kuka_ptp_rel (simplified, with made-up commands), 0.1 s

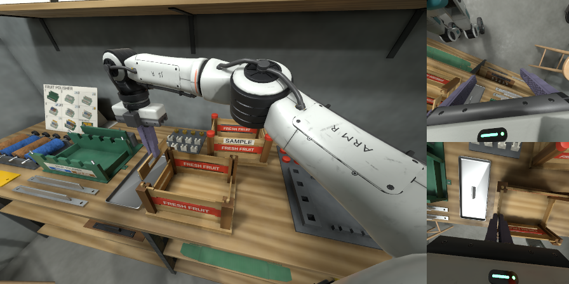R joints 107 -9 -103 40 -68 93 80, 555 36 215, 0 -1 -100, -53 -85 1, 5. L joints 148 68 -125 104 114 -104 33, 381 381 297, 0 0 -100, 0 100 0, 128. Torso joints 343. Base. Camera 152 -29 527, 75 -27 -60, -34 -94 0

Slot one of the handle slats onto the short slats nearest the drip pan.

R: PTP_REL {A1 -0.04, A2 0.04, A3 -0.02, A4 0.10, A5 -0.02, A6 -0.07, A7 0.05}
R: GRIP(0.0)
